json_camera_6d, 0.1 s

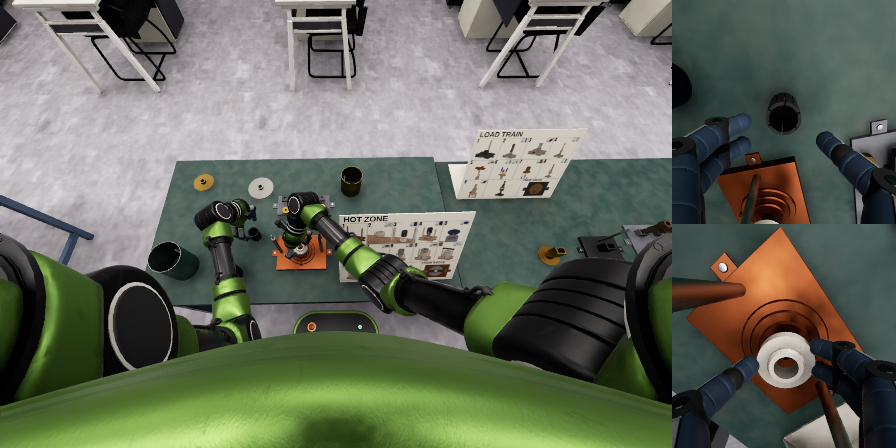R -134 86 946, 0 40 91, 53 -78 34, 45, tips 0 -31 145, 12 31 147, -12 31 146. L -320 11 949, 0 41 91, 29 -87 39, 58, tips 0 38 146, 12 -37 147, -12 -37 147. Base. Head 0 66. Camera 968, 0 -41 -91
{"right": {"position": [-0.134, 0.086, 0.946], "rotation": [-0.848, -0.485, 0.214, 0.530, -0.775, 0.344], "gripper": 0.045, "thumb": [0.000, -0.031, 0.145], "index": [0.012, 0.031, 0.147], "middle": [-0.012, 0.031, 0.146]}, "left": {"position": [-0.320, 0.011, 0.949], "rotation": [-0.956, -0.266, 0.124, 0.293, -0.873, 0.390], "gripper": 0.058, "thumb": [0.000, 0.038, 0.146], "index": [0.012, -0.037, 0.147], "middle": [-0.012, -0.037, 0.147]}, "base": [0.000, 0.000, 0.000], "head": [-0.002, 1.149]}

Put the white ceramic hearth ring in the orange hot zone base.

{"right": {"position": [-0.134, 0.088, 0.948], "rotation": [-0.848, -0.487, 0.208, 0.530, -0.773, 0.348], "gripper": 0.030, "thumb": [0.000, -0.020, 0.143], "index": [0.012, 0.023, 0.145], "middle": [-0.012, 0.022, 0.144]}, "left": {"position": [-0.320, 0.011, 0.949], "rotation": [-0.956, -0.266, 0.124, 0.293, -0.873, 0.390], "gripper": 0.058, "thumb": [0.000, 0.038, 0.146], "index": [0.012, -0.037, 0.146], "middle": [-0.012, -0.037, 0.146]}, "base": [0.000, 0.000, 0.000], "head": [-0.001, 1.149]}
